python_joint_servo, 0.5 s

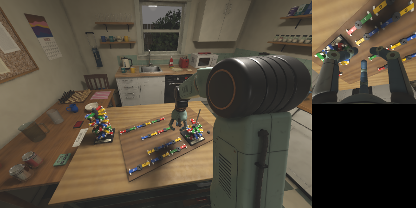R joints 19 13 108 2 53 -46, 416 -149 1067, 0 -1 -100, 90 43 -1, 34, tips 0 -25 146, 21 12 146, -22 13 147. Torso joints 303. Base. Head -25 35. Camera 50 173 1573, 75 -35 -57, -42 -91 0
arm.servo_j([0.340, 0.230, 1.882, 0.028, 0.932, -0.795])
arm.gripper.move(0.034)
arm.move_thumb(0.000, -0.025, 0.146)
arm.move_index(0.021, 0.012, 0.146)
arm.move_middle(-0.022, 0.013, 0.147)
torso.move(0.303)
base.move(0.000, 0.000, 0.000)
head.move(-0.436, 0.603)

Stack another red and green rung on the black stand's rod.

arm.servo_j([0.295, 0.571, 1.323, 0.025, 1.144, -1.383])
arm.move_thumb(0.000, -0.025, 0.147)
arm.move_index(0.021, 0.013, 0.147)
head.move(-0.433, 0.603)
